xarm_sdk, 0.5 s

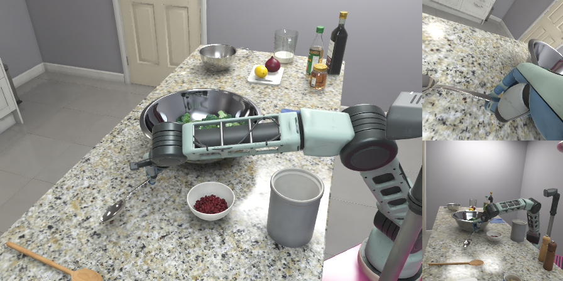R 580 593 89, 2 10 -99, 100 -5 2, 0, tips 10 37 101, 14 43 103, 6 37 57, -8 34 51, -18 33 46. Camera -159 768 732, 74 -36 -57, -44 -90 -1
arm.set_servo_cartesian([580.0, 592.8, 88.6, 179.1, -5.7, 87.1])
arm.set_gripper_position(0)
arm.move_thumb(10.5, 37.3, 101.4)
arm.move_index(14.3, 43.3, 102.8)
arm.move_middle(5.7, 36.7, 57.1)
arm.move_ring(-7.9, 34.2, 51.3)
arm.move_little(-17.8, 33.3, 46.3)

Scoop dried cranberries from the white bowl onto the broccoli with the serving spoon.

arm.set_servo_cartesian([580.0, 592.3, 100.6, 179.1, -6.0, 87.3])
arm.set_gripper_position(3)
arm.move_thumb(17.0, 64.0, 85.5)
arm.move_index(19.6, 17.1, 85.8)
arm.move_middle(5.7, 37.3, 53.5)
arm.move_ring(-8.9, 35.3, 47.7)
arm.move_little(-17.6, 34.0, 43.3)
